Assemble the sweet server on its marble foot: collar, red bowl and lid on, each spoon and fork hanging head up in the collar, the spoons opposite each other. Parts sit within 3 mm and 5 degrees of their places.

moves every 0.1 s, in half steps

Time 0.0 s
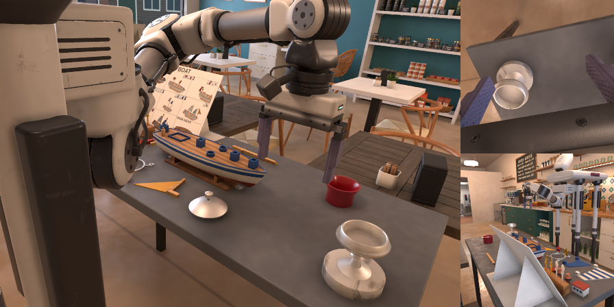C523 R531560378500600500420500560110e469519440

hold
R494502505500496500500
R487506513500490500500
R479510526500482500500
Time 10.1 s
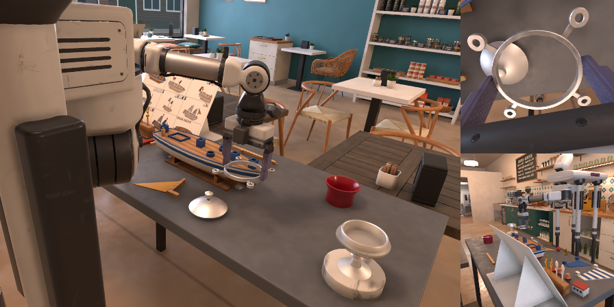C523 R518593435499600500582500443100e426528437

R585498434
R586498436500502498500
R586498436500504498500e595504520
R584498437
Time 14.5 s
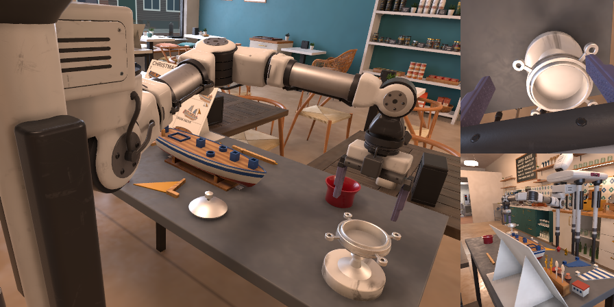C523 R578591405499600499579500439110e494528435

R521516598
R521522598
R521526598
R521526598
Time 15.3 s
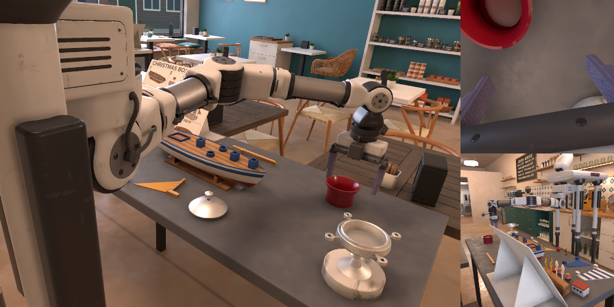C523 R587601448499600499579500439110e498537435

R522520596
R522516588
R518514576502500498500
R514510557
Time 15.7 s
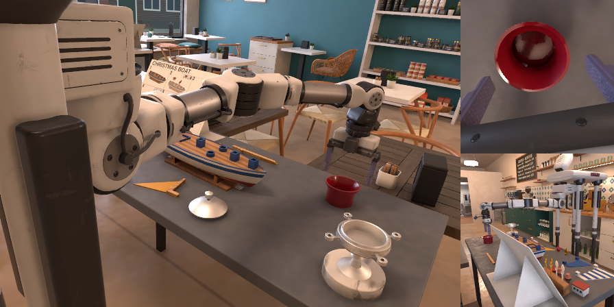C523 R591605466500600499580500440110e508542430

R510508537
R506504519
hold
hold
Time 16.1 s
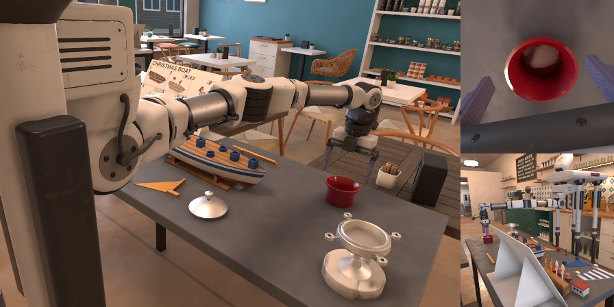C523 R592606469500600499580500440110e513544426

hold
R495506488
R490516479
R490532483
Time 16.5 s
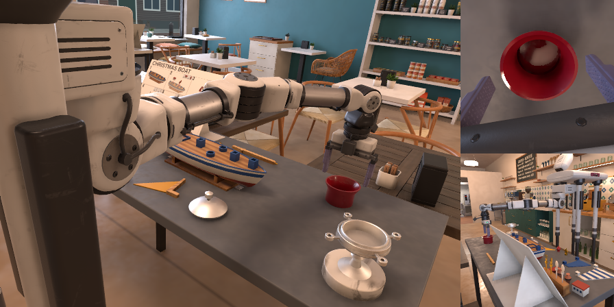C523 R591608467500600500580500440110e510544429

R495542492
R500540498
R500530500
R500516500
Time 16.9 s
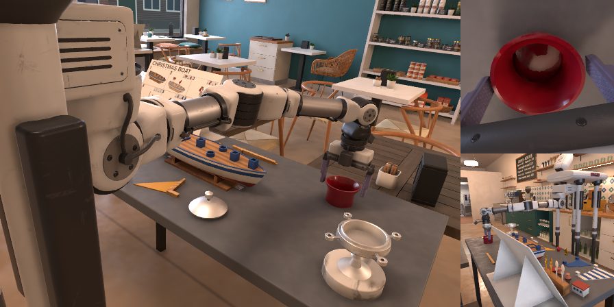C523 R590616466500600500580500440110e509547430

R500506500
hold
hold
R500500500500500500460
R500500500500500500460
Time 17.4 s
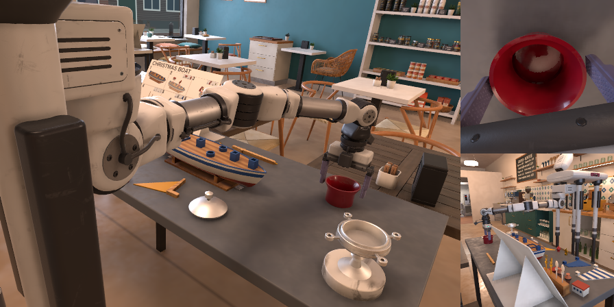C523 R590616466500600500580500440109e509548430

R500500500500500500460
R500500500500500500460
R500500500500500500490
R500500500500500500490
R500490498500500500490
R499474494
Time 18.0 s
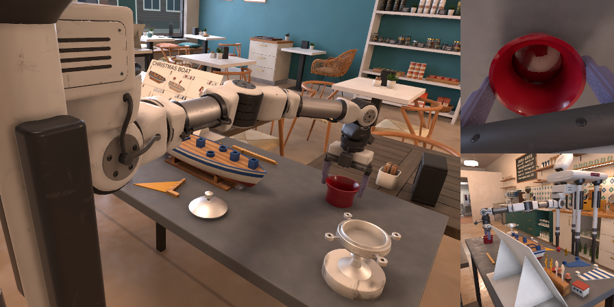C523 R590616466500600500580500440099e509548430

R494454485
R489436469
R484426449
R481426434
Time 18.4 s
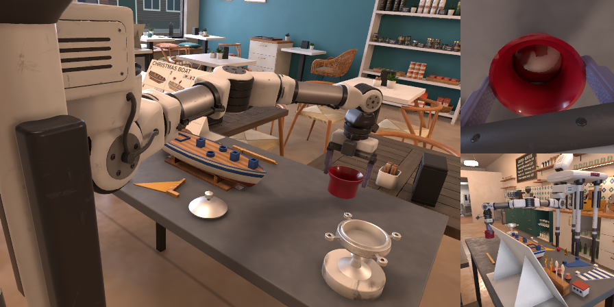C523 R588603459500600500580500440099e502540433

R476434424
R475440416
R474448410
R472456406
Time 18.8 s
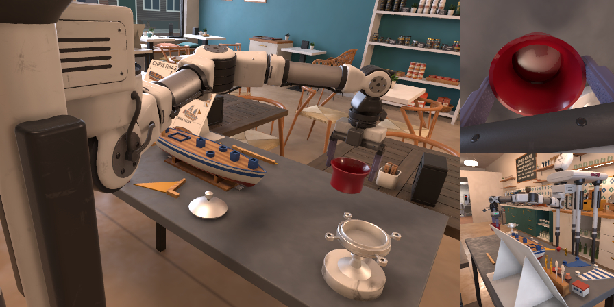C523 R583590442500600500580500440099e493530437

R470462405
R471468403
R471476401
R471484399498500500500e488490501
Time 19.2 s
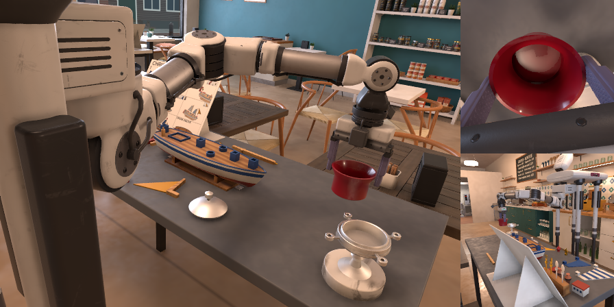C523 R576583421500600501580500440099e488524437

R471490403e496490498
R472496410e500492498
R478500426e502494498
R486502447
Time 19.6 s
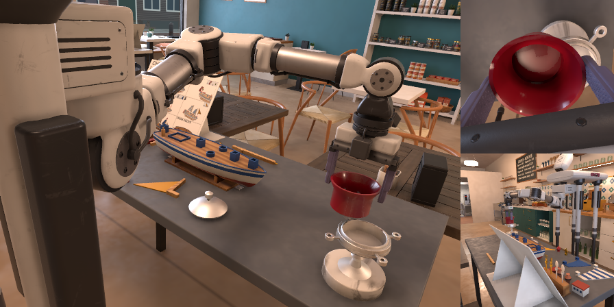C523 R570582402500600500580500440099e487522437

R493502469
hold
hold
R500498500
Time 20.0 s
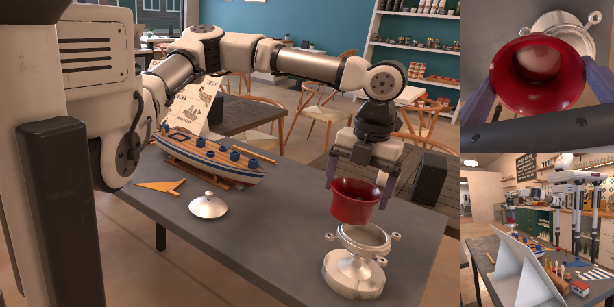C523 R569583398500600500580500440099e488522436

hold
R503500494
R512500483
R517500472
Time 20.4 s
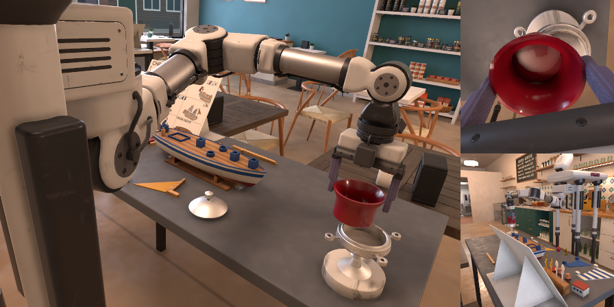C523 R570583395500600500580500440099e489522436

R520502466
R519506470
R516512476
R510516485
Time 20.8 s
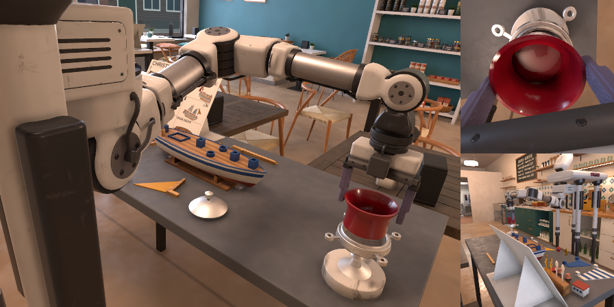C523 R574585389500600500580500440099e495522433

R503520494
R500522498
R500522500
R500520500
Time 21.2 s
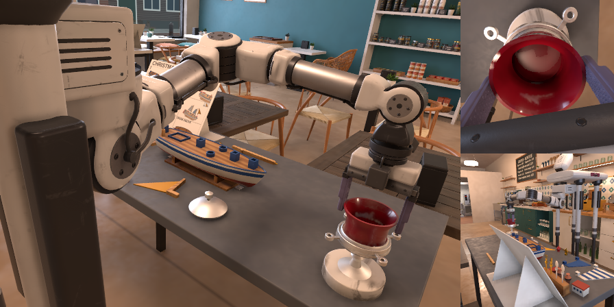C523 R574590389500600500580500440099e497525433

R500518500
R500514500
hold
hold
R500500500500500500511
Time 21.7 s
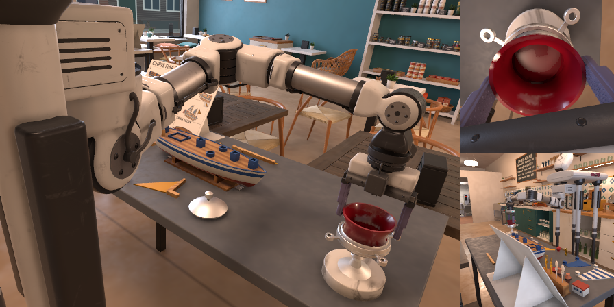C523 R574592389500600500580500440099e497526434

hold
hold
hold
hold
hold
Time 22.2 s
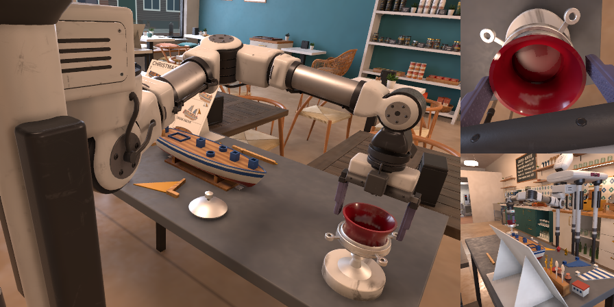C523 R574592389500600500580500440110e497526434

R500484500
R498468500
R494458503
R487454509
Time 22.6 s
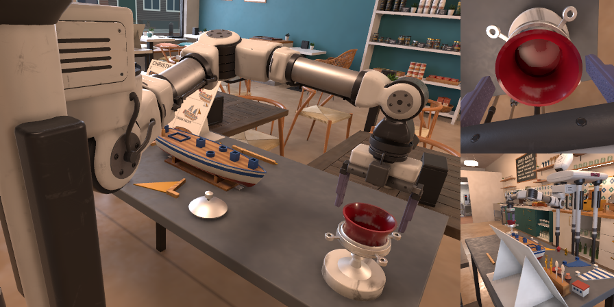C523 R574587389500600500580500440110e496523433

R465460526
R442472542
R427490554
R422504559
